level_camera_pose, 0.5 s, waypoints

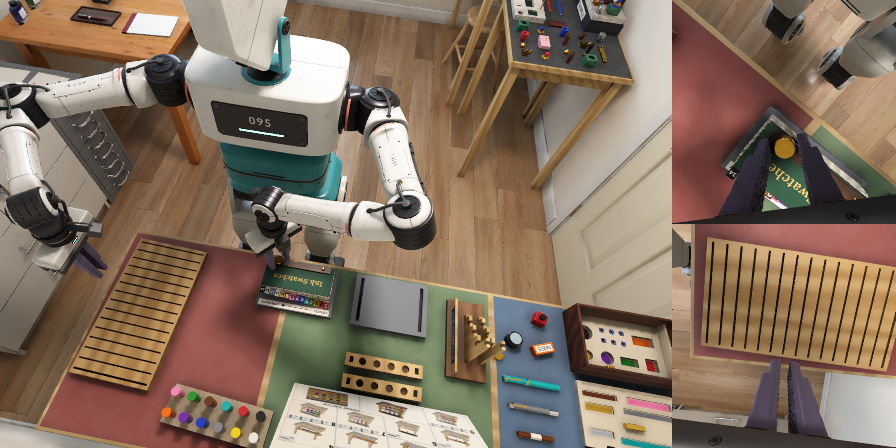R -510 875 397, 0 100 0, -21 0 -98, 10. L -100 950 471, 0 100 0, 78 0 62, 34. Base. Camera 1032, 5 85 53, 100 -5 0
R372719349500600500479500402010 L475737368500600500578500562034 B500500500

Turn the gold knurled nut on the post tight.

R373719349 L475737368500600500479500598034
